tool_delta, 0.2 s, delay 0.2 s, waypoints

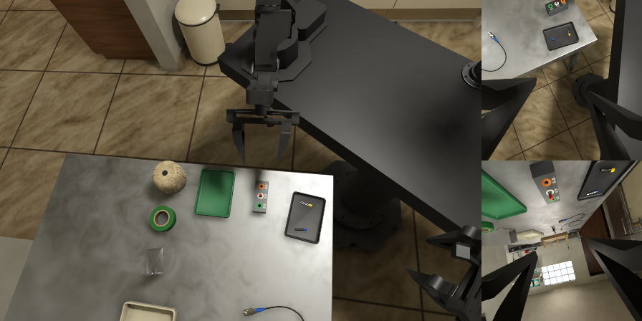R -23 547 216, -10 39 -92, 99 0 -11, 66. L 242 514 16, -43 87 25, 71 15 69, 66. Camera 676, -11 92 37, 99 12 0

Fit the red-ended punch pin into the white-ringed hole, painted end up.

done
